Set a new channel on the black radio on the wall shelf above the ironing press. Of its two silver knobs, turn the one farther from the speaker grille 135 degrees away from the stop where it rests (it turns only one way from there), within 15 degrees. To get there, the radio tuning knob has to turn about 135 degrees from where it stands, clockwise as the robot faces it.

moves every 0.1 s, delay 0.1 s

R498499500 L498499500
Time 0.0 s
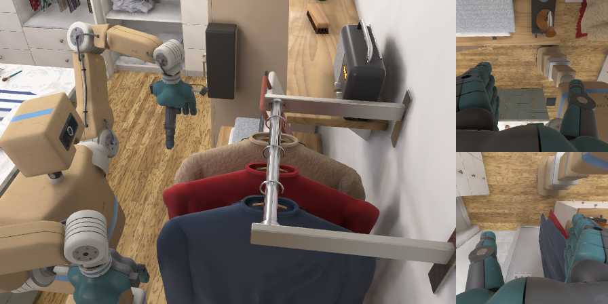C542 R436718362501600500513500599156t500404681i543593684m514593684r486593684l457593684e354655347 L455718530500600500486500401157t500597680i543407683m514407683r486407683l457407683e383658568

L499498499498498500500
L499495497495496500500
L500492495492493500500
L502490492489490500500
L504489490487488500500
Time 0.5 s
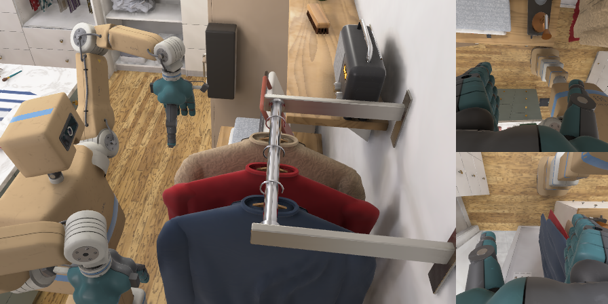C542 R436718362501600501513499599156t500404681i543593684m514593684r486593684l457593684e354655347 L455716528500600491494491401157t500597680i543407683m514407683r486407683l457407683e384661572

L505488490486488501500
L505488490486488502500
L506488489486488503500
L507487488486489503500
L507487488486489503500
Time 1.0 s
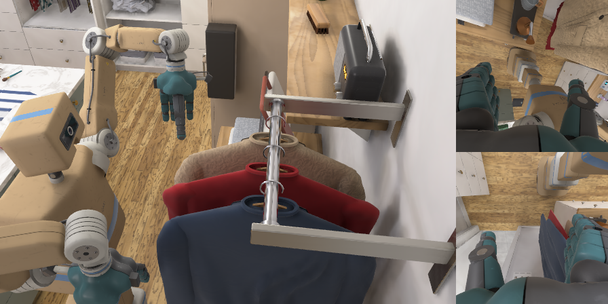C542 R436718362501600500513499599156t500404681i543593684m514593684r486593684l457593684e354655347 L460709521501593464519464409157t500597680i543407683m514407683r486407683l457407683e390671583

L507487488486489504500
L508488488486489505500
L509488488486489506500
L509488487486490506500
L509488487486491506500
